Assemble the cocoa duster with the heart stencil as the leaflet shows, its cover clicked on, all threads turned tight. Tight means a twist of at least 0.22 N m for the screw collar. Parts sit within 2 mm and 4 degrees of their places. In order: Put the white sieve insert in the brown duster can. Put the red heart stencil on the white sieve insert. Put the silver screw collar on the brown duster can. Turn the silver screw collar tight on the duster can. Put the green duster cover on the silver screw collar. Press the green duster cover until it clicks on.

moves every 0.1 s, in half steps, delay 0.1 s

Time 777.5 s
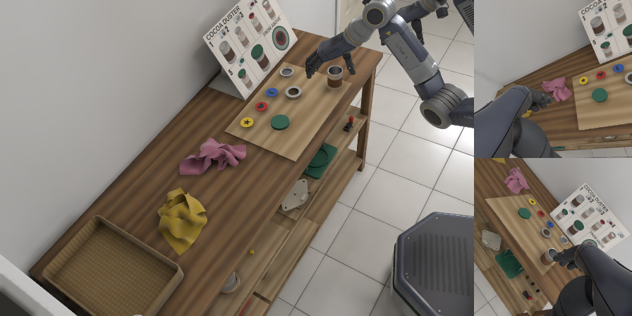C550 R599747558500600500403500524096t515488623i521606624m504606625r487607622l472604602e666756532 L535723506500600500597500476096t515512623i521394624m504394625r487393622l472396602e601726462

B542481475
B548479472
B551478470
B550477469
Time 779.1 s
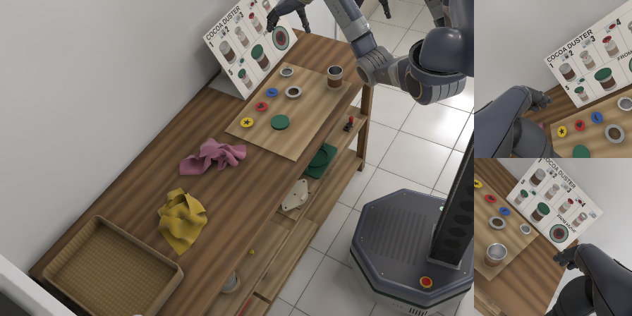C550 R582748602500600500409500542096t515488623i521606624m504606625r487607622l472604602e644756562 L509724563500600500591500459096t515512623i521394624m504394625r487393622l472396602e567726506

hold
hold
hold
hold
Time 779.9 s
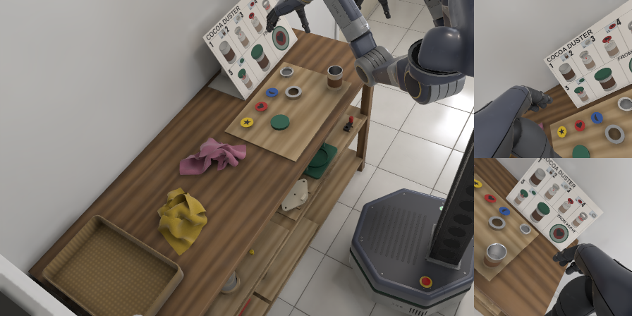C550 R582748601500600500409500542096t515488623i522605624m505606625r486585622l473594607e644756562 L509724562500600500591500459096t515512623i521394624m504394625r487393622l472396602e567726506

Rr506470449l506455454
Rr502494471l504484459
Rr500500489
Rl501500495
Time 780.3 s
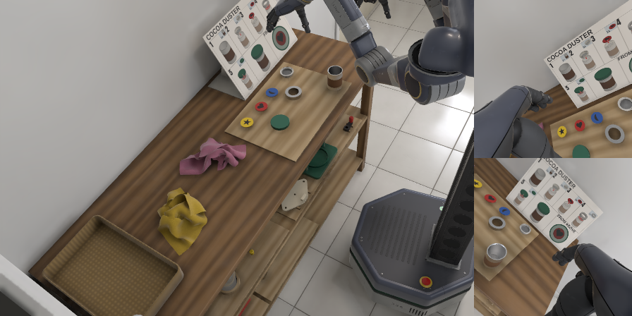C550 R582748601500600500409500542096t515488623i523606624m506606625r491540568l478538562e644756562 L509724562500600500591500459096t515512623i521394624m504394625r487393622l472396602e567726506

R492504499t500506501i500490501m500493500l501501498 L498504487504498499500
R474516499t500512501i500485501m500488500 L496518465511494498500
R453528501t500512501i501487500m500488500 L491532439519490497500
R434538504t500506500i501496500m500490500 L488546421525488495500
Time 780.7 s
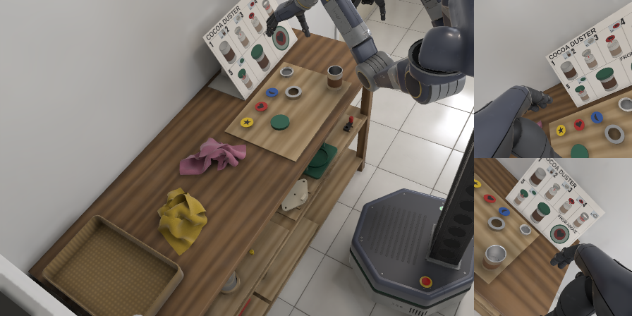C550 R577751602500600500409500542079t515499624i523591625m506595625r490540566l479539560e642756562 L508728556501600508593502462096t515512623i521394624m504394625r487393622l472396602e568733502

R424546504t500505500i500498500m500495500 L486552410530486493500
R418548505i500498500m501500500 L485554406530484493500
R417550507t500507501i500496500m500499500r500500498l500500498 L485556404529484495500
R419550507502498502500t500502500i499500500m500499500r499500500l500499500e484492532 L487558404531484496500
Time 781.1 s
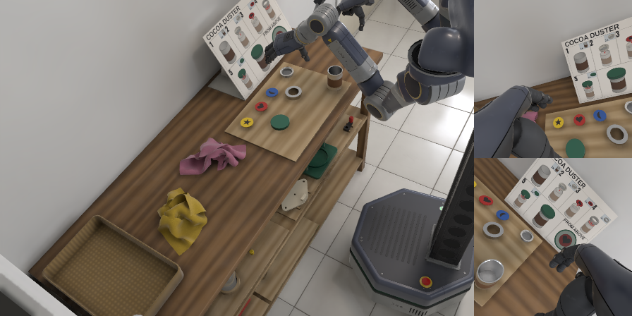C550 R561760603501600499409501542072t515503624i524589625m506591625r490540566l479539560e639756564 L506738539503596528596505472096t515512623i521394624m504394625r487393622l472396602e572745490

R419550507i500501500e481488537 L487558404532484494500
R417548507r500500501l500500501 L487556406530484493500
R417548507t500499500 L487556406530484493500
R417550507 L487558404532486494500
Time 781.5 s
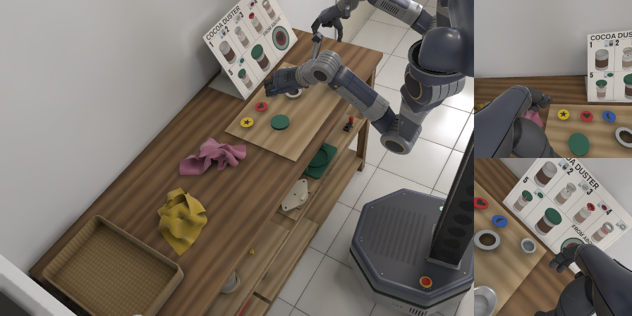C550 R543772605501600499409501541069t515505624i524589625m506590625r490540566l479539560e634754572 L503750520502587550599506486096t515512623i521394624m504394625r487393622l472396602e580757467

R417550507 L487558404531486496500
R417548507 L489558406532484494500
R417548509 L489558408532484494500
R417548511502500502500e441470534 L490556413529486495500e548476405
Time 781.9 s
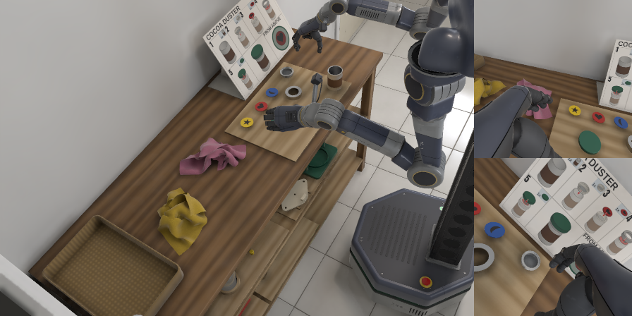C550 R525783607501600500409501540070t515504625i524589625m506590625r490540566l479539560e624750579 L500763500498573569600504498096t515512623i521394624m504394625r487393622l472396602e592760439

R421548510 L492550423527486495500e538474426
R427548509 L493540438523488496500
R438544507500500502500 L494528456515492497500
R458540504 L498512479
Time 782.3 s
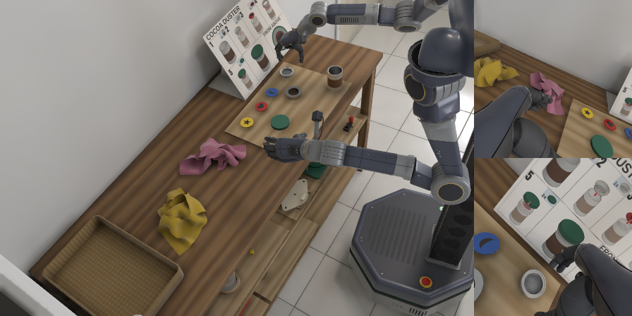C550 R506796608501600500408501540070t515504625i524589625m506590625r490540566l479539560e607742585 L497773484493558581600500509096t515512623i521394624m504394625r487393622l472396602e602754421

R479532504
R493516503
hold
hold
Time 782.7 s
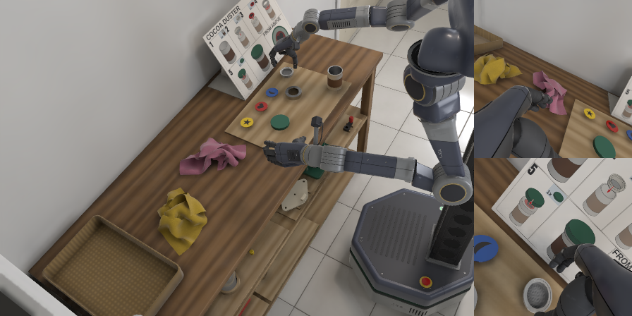C550 R503800609500600500408501540070t515504625i524589625m506590625r490540566l479539560e604741585 L497773484493558581600500509096t515512623i521394624m504394625r487393622l472396602e602754421

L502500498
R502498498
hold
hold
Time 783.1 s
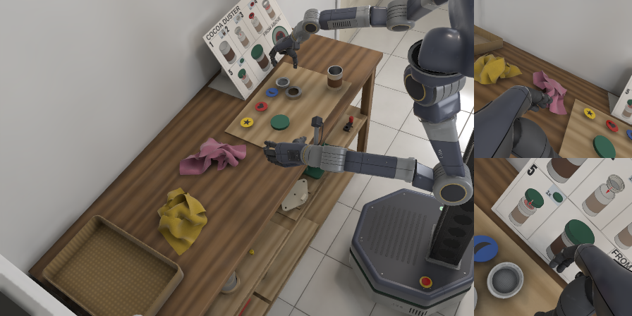C550 R503800609500600500408500540070t515504625i524589625m506590625r490540566l479539560e604742585 L497773484493558581600500509096t515512623i521394624m504394625r487393622l472396602e602754421

R496498479500492500500
R492500458500484500500
R488500445500480500500
R487500441500480500500
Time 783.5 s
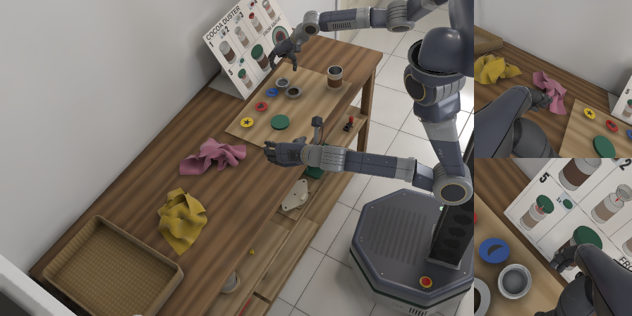C550 R501800602500600500405500531070t515504625i524589625m506590625r490540566l479539560e604742583 L497773484493558581600500509096t515512623i521394624m504394625r487393622l472396602e602754421

R487498449500482500500
R491498462500486500500
R496498479
R501498492
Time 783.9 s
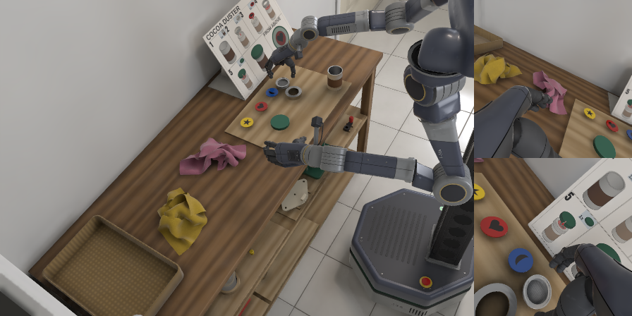C550 R499800593500600500402500521070t515504625i524589625m506590625r490540566l479539560e602743582 L497773484493558581600500509096t515512623i521394624m504394625r487393622l472396602e602754421

hold
hold
hold
hold
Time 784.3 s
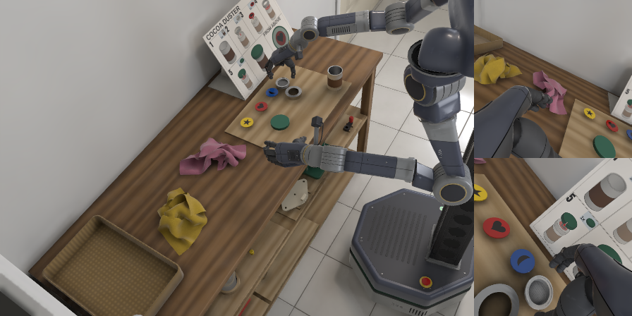C550 R499800593500600500402500521070t515504625i524589625m506590625r490540566l479539560e602743582 L497773484493558581600500509096t515512623i521394624m504394625r487393622l472396602e602754421

hold
hold
hold
R504516499t500502500i500499500m500499500
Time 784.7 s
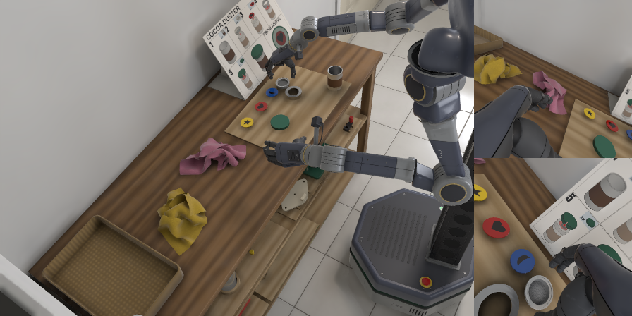C550 R499800593500600500402500521070t515504625i524589625m506590625r490540566l479539560e602743582 L497773484493558581600500509096t515512623i521394624m504394625r487393622l472396602e602754421

R504534499t500503500i500498500r500501498l500500498e496500499
R502538498t500501500i500499500r500501500l500500499
R500530498t500502500i500498500m500498500r500500499l500500499
R502518498t500501500i500499500m500499500r500500501l500500501
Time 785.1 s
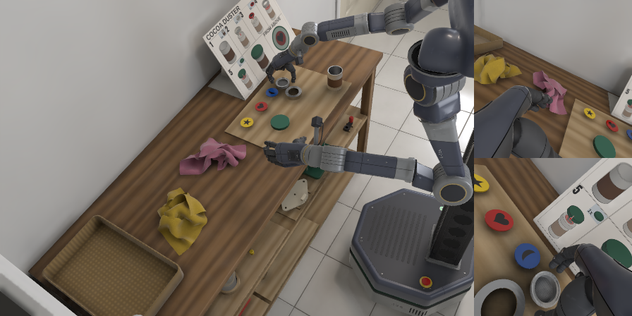C550 R499808593501600500402501521067t515506625i524587625m506589625r490541565l478539559e602743581 L497773484493558581600500509096t515512623i521394624m504394625r487393622l472396602e602754421

Rt500503500i500498500m500499500r500500499l501500500
Rt500502500m500499500r500500501l501500501
Rt499500500i500499500m500498500
Rt500503500i500496500m500496500
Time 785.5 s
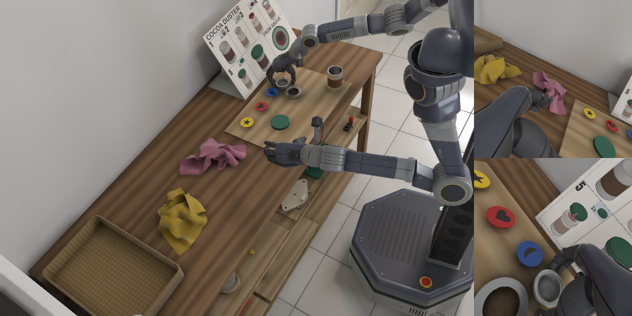C550 R499808593500600500402500521063t515508625i524586625m506587625r490540566l479539560e602743581 L497773484493558581600500509096t515512623i521394624m504394625r487393622l472396602e602754421

Rt500504500i500495500m500495500
Rt500504500i500495500m500495500
Rt500504500i500495500m500495500
Rt500504500m500495500
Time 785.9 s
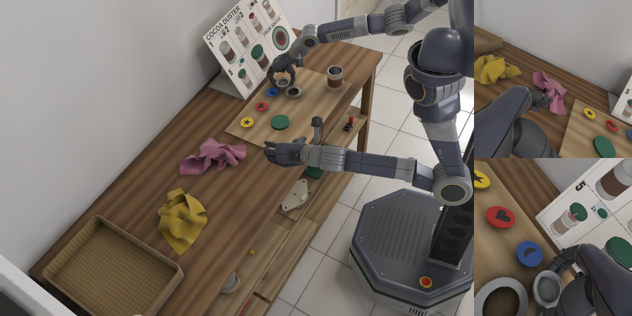C550 R499808593500600500402500521053t515512625i524580625m506581625r490540566l479539560e602743581 L497773484493558581600500509096t515512623i521394624m504394625r487393622l472396602e602754421

Rt500499500i500499500m500499500
Rt500504500i500498500m500499500r500500499l500500499
Rt500506500r500500497l500500497
R500494498t500507499i500497499m500497499
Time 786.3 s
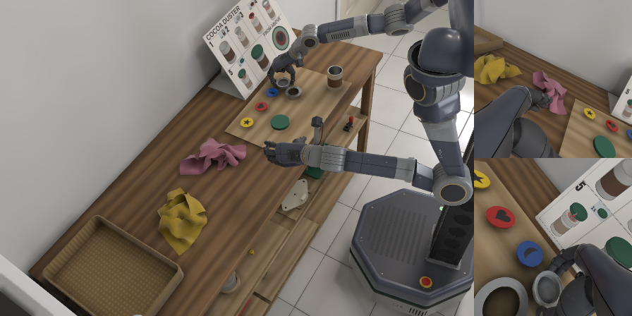C550 R499808593500600500402500521052t515513625i524579625m506579626r490540565l479539559e602743581 L497773484493558581600500509096t515512623i521394624m504394625r487393622l472396602e602754421

R500476498r500500497l500500497
R502452498t501506499i499495500m500496499r500500497
R511428498m500497500r500500497l500501498
R523416496500498500500i499496500r500501498
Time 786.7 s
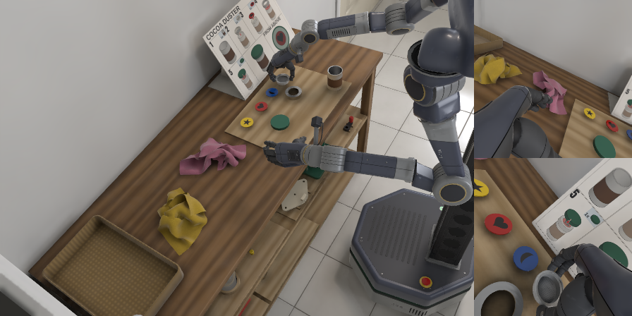C550 R500799593500600500402500521050t515513624i524579625m506579625r490540561l479539555e604743583 L497773484493558581600500509096t515512623i521394624m504394625r487393622l472396602e602754421

R549424491
R576440484e566522496
R597460479r499501499l500501499e581532479
R606478477e583540457
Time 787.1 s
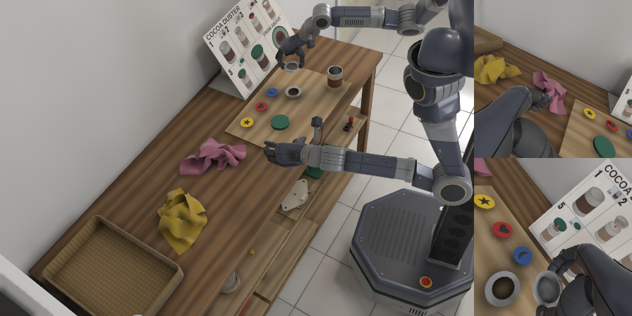C550 R512786591499600500402499521050t515513624i524579625m506579626r490541560l479540555e613746583 L497773484493558581600500509096t515512623i521394624m504394625r487393622l472396602e602754421

R606486475e579542435
R606488475e573540416
R602488476
R594490477
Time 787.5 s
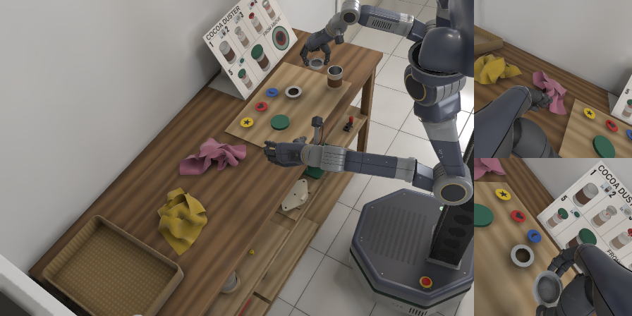C550 R535783586499600500402499521050t515513624i524579625m506579626r490542559l478541554e631755568 L498773484493558581600500509096t515512623i521394624m504394625r487393622l472396602e602754421

R577496482
R556502486
R530504491
hold
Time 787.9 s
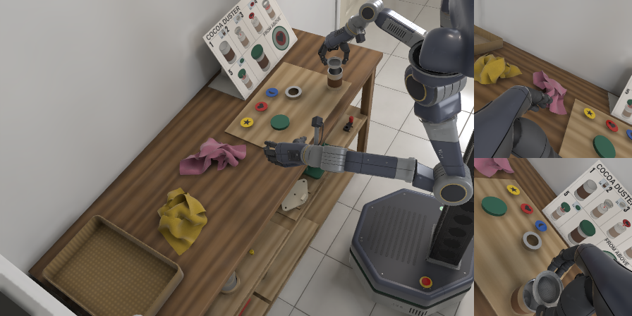C550 R549782583500600500402500521050t515513624i524579625m506578626r490542559l478541554e633760540 L498773484493558581600500509096t515512623i521394624m504394625r487393622l472396602e602754421

hold
hold
hold
hold
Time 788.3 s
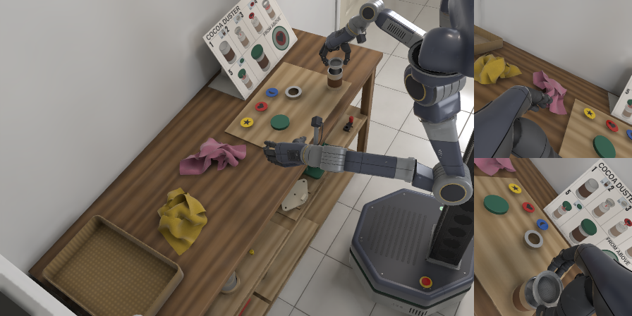C550 R550782583500600500402500521050t515513624i524579625m506578626r490542559l478541554e632760537 L497773484493558581600500509096t515512623i521394624m504394625r487393622l472396602e602754421

hold
hold
R502500498
hold
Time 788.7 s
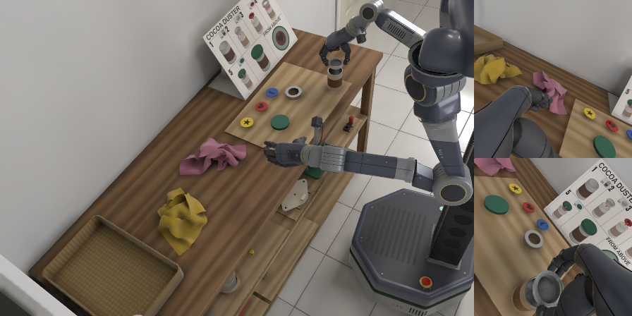C550 R550782583501600500402501521050t515513624i524579625m506578626r490542559l478541554e632760537 L497773484493558581600500509096t515512623i521394624m504394625r487393622l472396602e602754421

R502498498
hold
R500504500
R500514502
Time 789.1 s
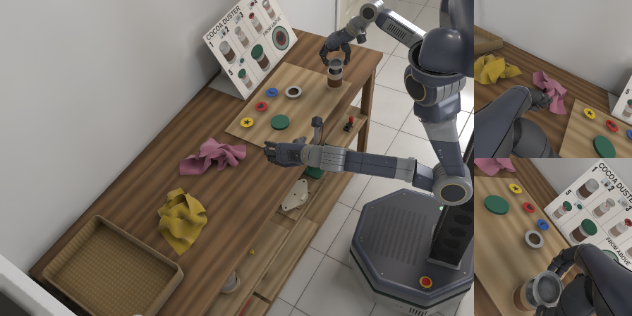C550 R550782583500600500402500521050t515513624i524579625m506578626r490542559l478541554e632760537 L497773484493558581600500509096t515512623i521394624m504394625r487393622l472396602e602754421

R500522502
R500524500
R502520498
R502518500t499506500
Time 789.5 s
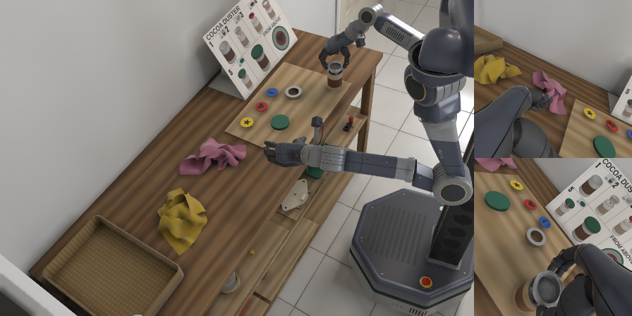C550 R549787583501600500402501521050t515513624i524579625m506578626r490542559l478541554e630760532 L497773484493558581600500509096t515512623i521394624m504394625r487393622l472396602e602754421

R502516500
R502514498
R502510498
hold
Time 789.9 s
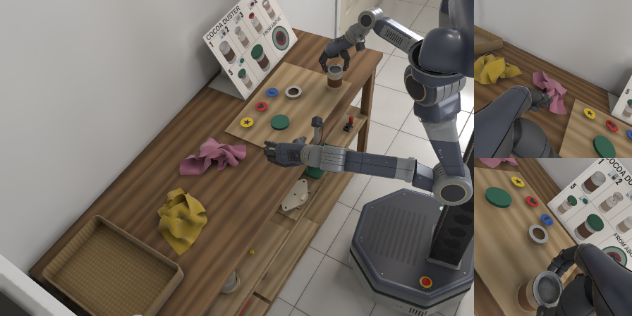C550 R549791583500600500402500521050t514513624i524579625m506579625r490542559l478541554e629760529 L497773484493558581600500509096t515512623i521394624m504394625r487393622l472396602e602754421

R502500500
hold
Rt502506500
hold
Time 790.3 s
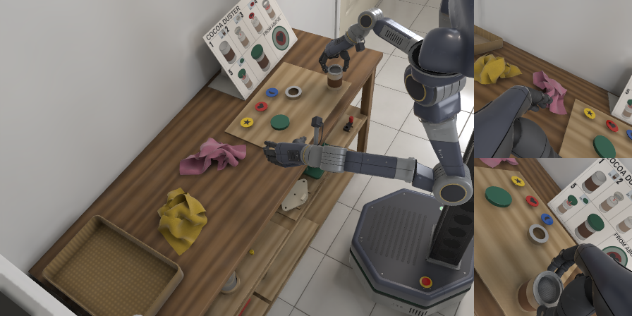C550 R549791583501600500402501521050t514513624i524579625m506579625r490542559l478541554e629760530 L497773484493558581600500509096t515512623i521394624m504394625r487393622l472396602e602754421

hold
R502500500
hold
hold
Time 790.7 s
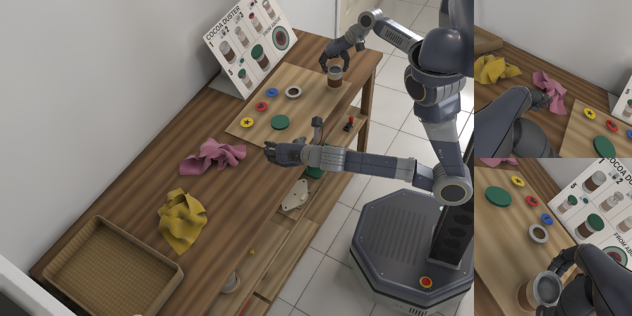C550 R549791583501600500402501521051t515513625i524579625m506578625r490542559l478541554e629760530 L497773484493558581600500509096t515512623i521394624m504394625r487393622l472396602e602754421

R502500500500502502500t500503500i500498500m500499500
R502498500500504502500t499500500i500500501m500500501e492498488
R502498500500504500500t500499500i500502500m500502500e494498491
R500496500t500497500i500503500m500503500
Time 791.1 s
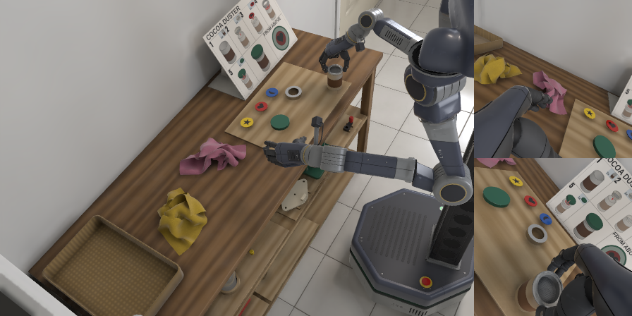C550 R549791583500600500403500522052t515512625i524580626m506579626r490542559l478541554e628759529 L497773484493558581600500509096t515512623i521394624m504394625r487393622l472396602e602754421

R492476499500502500500t500496500i500504499m500504499
R481458494t500495500i500505500m500506500r500500502l500499501
R460468486t500498500l501498503e550500637
R440484483m500502500l501499504e528486656
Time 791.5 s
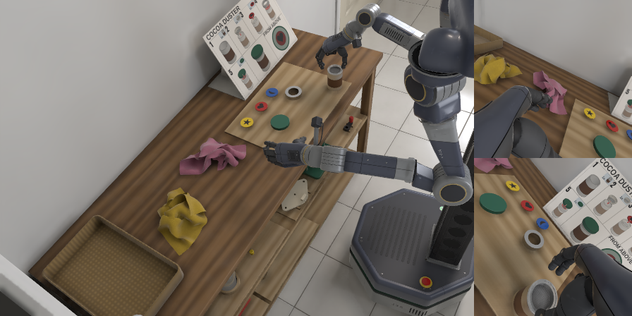C550 R544785582500600500403500523063t515507625i524585626m506586626r490542561l478540555e635760546 L497773484493558581600500509096t515512623i521394624m504394625r487393622l472396602e602754421

R422492479r500500502l501499504
R409496477r500500502l500500502
R402500471r500500502l500500502
R400500469r500500502 L502498498502500500500
